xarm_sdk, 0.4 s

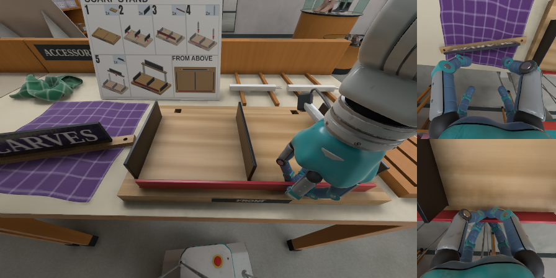R 247 -165 43, 0 2 -100, -77 -64 -1, 5, tips 0 -7 121, 8 0 122, 0 11 123, -11 0 122. L 382 328 231, 0 0 -100, 70 -71 0, 70, tips 0 42 123, 42 0 123, 0 -42 123, -42 0 123. Base. Head -5 47. Camera 156 -7 269, 68 -6 -73, -9 -100 0
right.set_servo_cartesian([247.0, -164.8, 43.0, -179.2, 0.7, -50.4])
right.set_gripper_position(33)
right.move_thumb(0.0, -7.4, 121.4)
right.move_index(8.1, 0.0, 122.1)
right.move_middle(0.0, 11.0, 122.5)
right.move_ring(-10.8, 0.0, 122.2)
left.set_servo_cartesian([382.0, 328.5, 231.1, 180.0, 0.1, 44.8])
left.set_gripper_position(473)
left.move_thumb(0.0, 41.6, 123.4)
left.move_index(41.9, 0.0, 122.7)
left.move_middle(0.0, -41.9, 122.8)
left.move_ring(-42.0, 0.0, 123.0)
base.move(0.0, 0.0, 0.0)
head.move(-5.1, 47.0)

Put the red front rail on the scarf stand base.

right.set_servo_cartesian([246.7, -164.8, 42.7, -179.2, 0.9, -50.6])
right.set_gripper_position(81)
right.move_thumb(0.0, -11.6, 121.4)
right.move_index(12.4, 0.0, 122.1)
right.move_middle(0.0, 15.0, 122.6)
right.move_ring(-15.0, 0.0, 122.5)
left.set_gripper_position(471)
left.move_thumb(0.0, 41.4, 123.3)
left.move_index(42.2, 0.0, 122.7)
left.move_middle(0.0, -41.9, 122.9)
left.move_ring(-42.6, 0.0, 123.0)
base.move(0.1, 0.0, 0.0)
